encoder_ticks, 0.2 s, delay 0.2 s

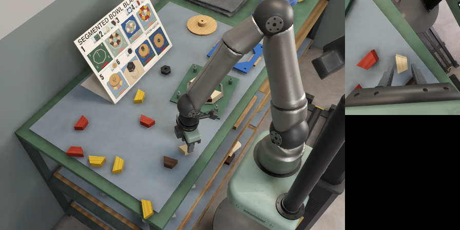R joints 23 19 50 140 -30 30 -2, 332 124 60, 0 0 -100, -81 59 0, 44. Torso joints 496. Camera -18 739 1162, 34 -50 -80, -84 -55 -1
2310,2267,2620,3646,1709,2394,2025,44,496

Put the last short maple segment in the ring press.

2283,2285,2590,3650,1677,2375,2051,44,496
